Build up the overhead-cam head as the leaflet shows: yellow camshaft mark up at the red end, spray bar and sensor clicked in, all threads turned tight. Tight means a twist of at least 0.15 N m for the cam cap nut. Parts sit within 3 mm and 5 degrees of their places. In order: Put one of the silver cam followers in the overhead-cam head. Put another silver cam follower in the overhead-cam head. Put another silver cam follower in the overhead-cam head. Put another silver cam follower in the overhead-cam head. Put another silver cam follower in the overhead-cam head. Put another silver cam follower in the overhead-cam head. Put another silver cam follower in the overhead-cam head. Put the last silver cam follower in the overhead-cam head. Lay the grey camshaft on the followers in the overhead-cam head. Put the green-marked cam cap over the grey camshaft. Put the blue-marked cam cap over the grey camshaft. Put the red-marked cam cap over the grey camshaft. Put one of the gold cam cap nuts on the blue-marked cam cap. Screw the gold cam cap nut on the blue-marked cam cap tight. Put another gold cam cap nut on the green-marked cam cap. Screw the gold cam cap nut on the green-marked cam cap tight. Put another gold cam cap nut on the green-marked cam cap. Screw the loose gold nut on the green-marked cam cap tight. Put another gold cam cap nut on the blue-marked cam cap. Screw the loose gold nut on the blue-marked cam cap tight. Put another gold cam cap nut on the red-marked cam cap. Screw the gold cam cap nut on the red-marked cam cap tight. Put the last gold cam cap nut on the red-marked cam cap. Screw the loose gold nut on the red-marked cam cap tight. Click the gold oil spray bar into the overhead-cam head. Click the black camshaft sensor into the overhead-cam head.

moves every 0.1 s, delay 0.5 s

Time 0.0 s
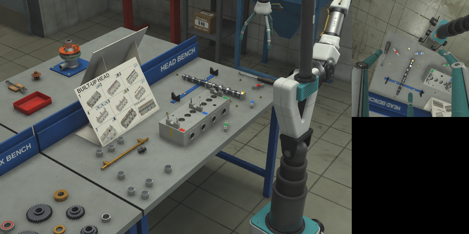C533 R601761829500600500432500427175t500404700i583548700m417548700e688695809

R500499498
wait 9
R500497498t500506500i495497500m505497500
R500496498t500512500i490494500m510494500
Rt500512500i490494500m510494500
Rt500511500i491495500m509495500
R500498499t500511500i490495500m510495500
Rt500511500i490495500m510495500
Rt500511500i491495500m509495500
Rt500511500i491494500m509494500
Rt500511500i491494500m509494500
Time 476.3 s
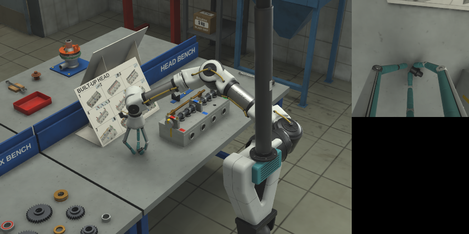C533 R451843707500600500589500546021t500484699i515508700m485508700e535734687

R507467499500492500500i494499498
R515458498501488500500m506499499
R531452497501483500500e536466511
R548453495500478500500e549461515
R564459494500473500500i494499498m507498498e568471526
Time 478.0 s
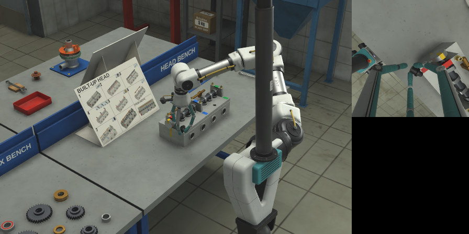C533 R504817711499600501524500597021t500484699i515508700m485508700e595723706

R553497565501465499500m509499498e524515495
R547500565501468499500i491499498
R541505562501471499500
R534510556501475499500
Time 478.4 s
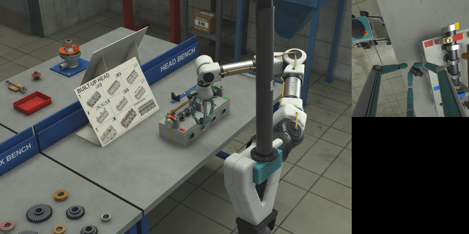C533 R528815724498600500482499598021t500484699i515508700m485508699e619733706

R527516549501479499500
R521521537501483499500m510499498
R516526525501486499500
R510526513501490500500
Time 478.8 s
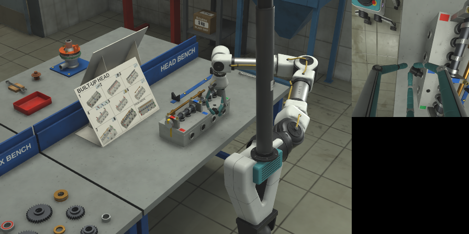C533 R545814746498600499446500584021t500484699i515508699m485508699e629739705

R506522505501494500500m510498497
R503514501501497500500i490498497
hold
hold
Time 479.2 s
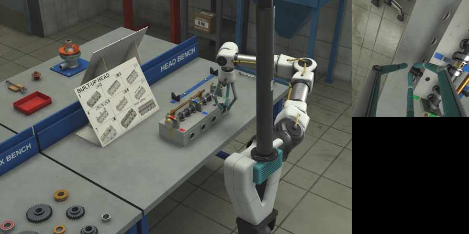C533 R554818761499600499428500570021t500484699i515508700m485508700e628742706

Ri489498497
hold
hold
R496498500501500500500
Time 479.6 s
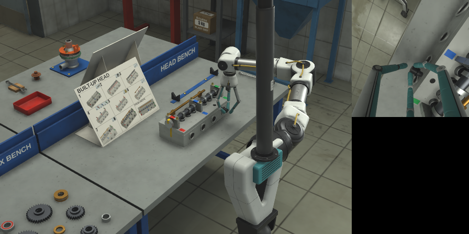C533 R558827767500600499421500561021t500484699i515508700m486508700e628745706

R493498502501499500500
R491498503i488498497
R493498503m511499497
R496496501
R498493500
R498490500
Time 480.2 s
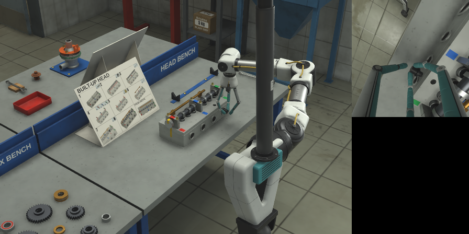C533 R557828767500600500421500561020t500484699i515508700m486508700e628745706

R498489500
R497488501m511499496
R496488501i488500497
R495488502
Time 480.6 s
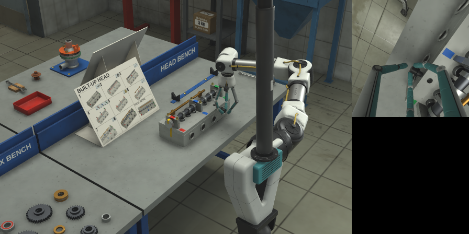C533 R555827768500600500420500560020t500484699i514508700m486508700e625745707

R494488503i488502497m512502497
R492489504
R491490505i487504497m512503498
R491492505m512504498
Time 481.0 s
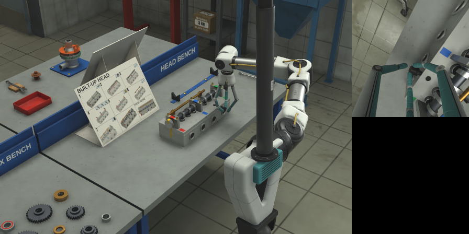C533 R555825769500600500420500560019t500484699i514506700m485506699e624744707

R492494504
R495495503i488501497
R496496502
R497497501
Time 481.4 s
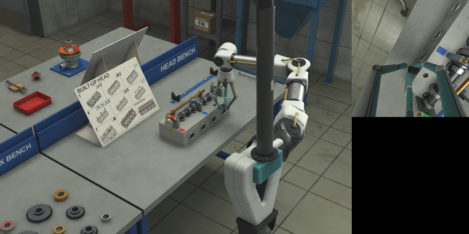C533 R554822769500600500420500560018t500484699i514505699m486505699e622743708

R497497501
hold
R498498500m513500497
hold
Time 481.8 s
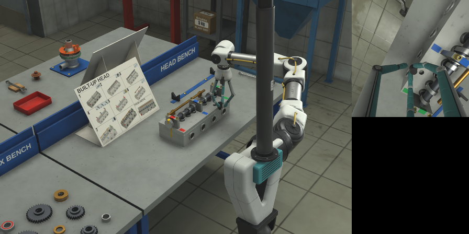C533 R551820771500600500420500560020t500484699i514508700m485509700e619742708

hold
hold
R501494498m513500496
R501489498
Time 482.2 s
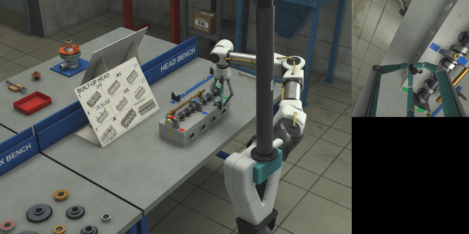C533 R550819772500600500420500560020t500484699i514508700m486509700e618741709

R498485500m514499496
R493486503i488500496
R488490507
R486495509
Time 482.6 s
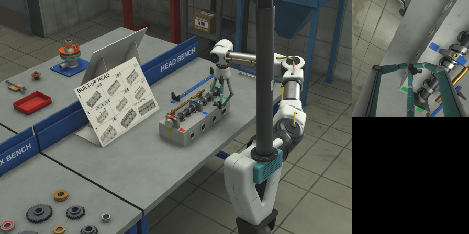C533 R549819773500600500420500560020t500484699i514508700m485509700e617741709

R487498509i488498496
R489499507m513497496
R493499504
Ri488498496
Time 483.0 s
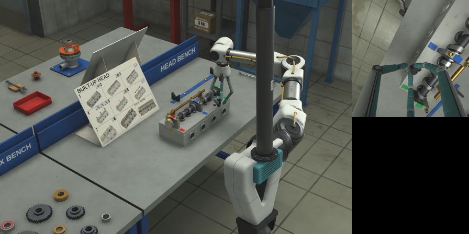C533 R549816773499600500420499560021t500484699i514510700m486509700e617740709

R499498499i488497496
hold
Rm514496495
hold
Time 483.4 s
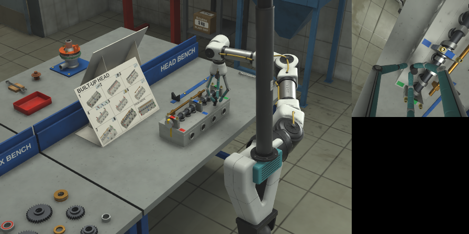C533 R545815776500600500420500560021t500484699i514510699m486509700e610740710

R501499498i487497497
R503501498m513497496
R503502498
R503502498
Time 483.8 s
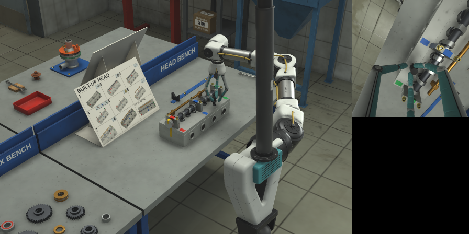C533 R544815777500600500420500560021t500484699i514509699m486509700e609740710

R501502498
R500502498
R500502498i486497496
R500502498m513497497
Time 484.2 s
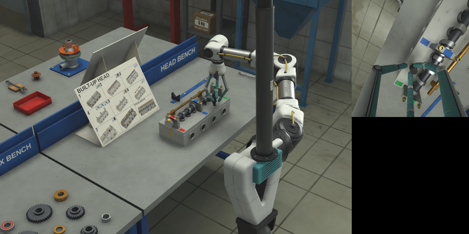C533 R544815777500600500420500560020t500484699i515508700m486508699e609740710

R501502497
R501502497
R501502497
R500501498m514498496
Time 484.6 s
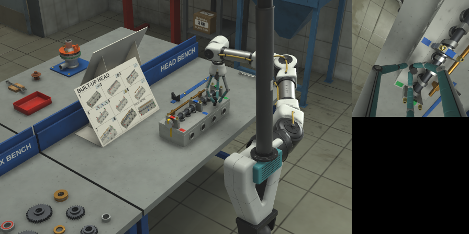C533 R544817777500600500420500560020t500484699i514508700m486508699e610740710

hold
hold
Ri486498495
hold
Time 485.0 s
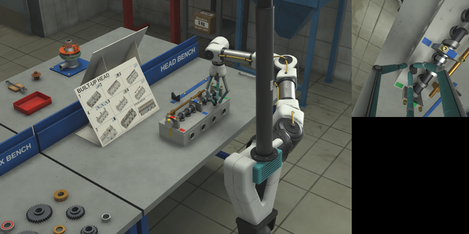C533 R545818777500600500420499560020t500484699i514508700m486508700e610741710

Rt500503500i492499498m508499498
R499500499t500502499i495498498m506498498
R497502500t500506498i491495497m510495497
R497504500t500509496i485492494m516492494
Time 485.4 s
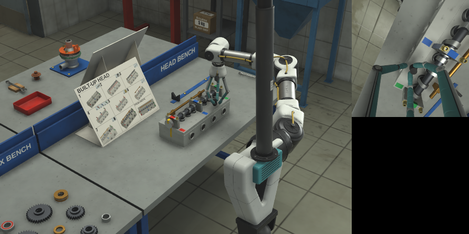C533 R545819777500600500420499560020t500484699i514508700m486508700e610741710

R498505499t500511496i481491493m519491492
R500506498
R501507498
R500507498t500504499
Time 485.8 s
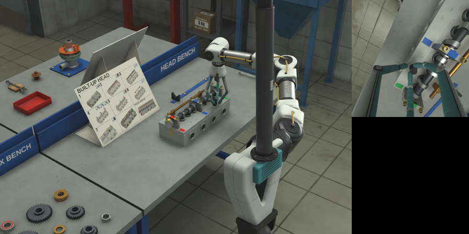C533 R544819777500600500420500560019t500486699i515508700m486508700e610741710

R500509498m518495494e495502501
R500511499
R500512499t500504499i482497495m518498495
R500512499
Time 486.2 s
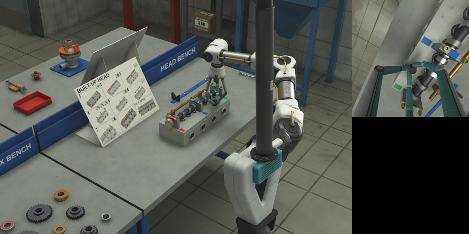C533 R544821777500600500420500560011t500493696i514504699m487503699e609742711

Ri483496495m518496495
hold
hold
R501508498
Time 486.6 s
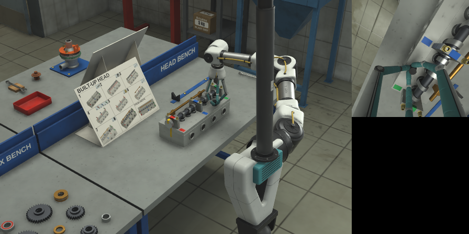C533 R544821777499600501420499560010t500493696i513502698m487501698e609742711

R501505498
R501502498
R501500498t500504499i487497497m513498497
R501499498t500501500i496499499m505499499
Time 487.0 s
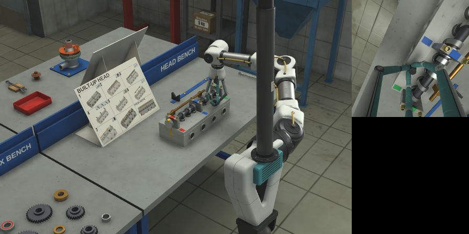C533 R543822777499600501420498560010t500493696i513501697m487501697e609742711

R501497498t500499500i501500500m499500500
R500491498t500498500m499501500
R500482498t500500499i499500500m500500499
R500471498t500499500i499500500
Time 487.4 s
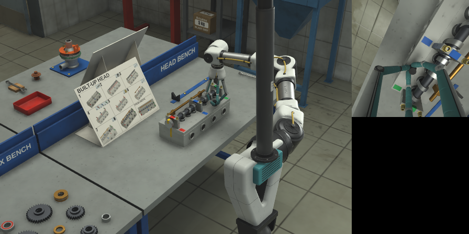C533 R544821777499600501420499560010t500493696i513502698m487501698e609742711

R500461498t500497501i502502500m497502500
R500453498t500487502i508508500m491508501e493484497
R500447498t500481502i513512501m487513502e489481498
R500447498t500478502i515513501m485514502e488480497
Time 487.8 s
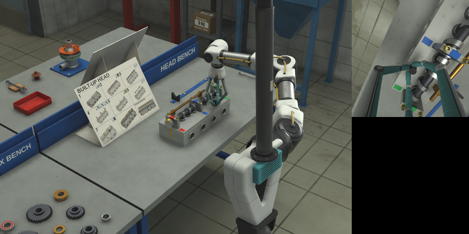C533 R544821777500600500420500560013t500491696i515502698m486501698e609742711

R500450497t500480501i515511501m486512501
R500456498i509507501
R500463498m495504500
R500475498
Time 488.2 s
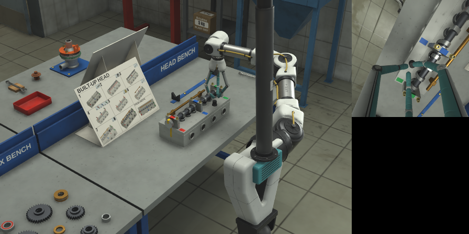C533 R544809777499600500420499560026t500483698i519507698m481506698e609738710

hold
hold
R500497498
hold
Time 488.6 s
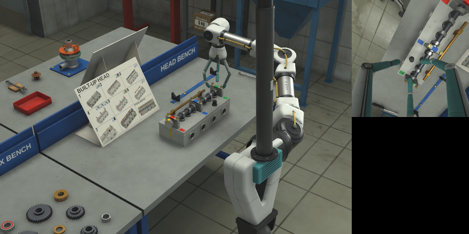C533 R544793777499600500420499560068t500460699i535520700m465519699e607732708

hold
hold
hold
hold
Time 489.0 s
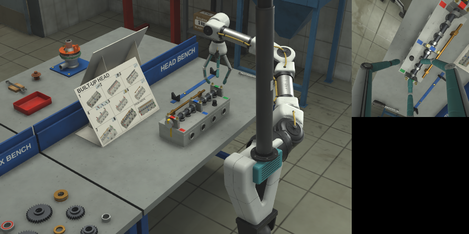C533 R544789777500600500420500560069t500459699i535520700m464520699e605730708

hold
hold
hold
hold
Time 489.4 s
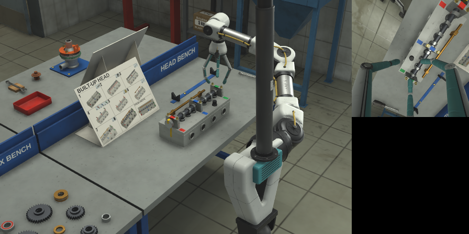C533 R544789777500600500420500560069t500459699i535520700m464520699e605730708

hold
hold
hold
hold
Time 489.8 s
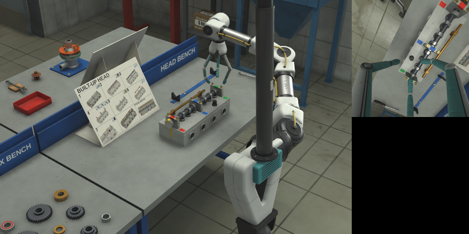C533 R544789777500600500420500560069t500459699i535520700m464520699e605730708

done
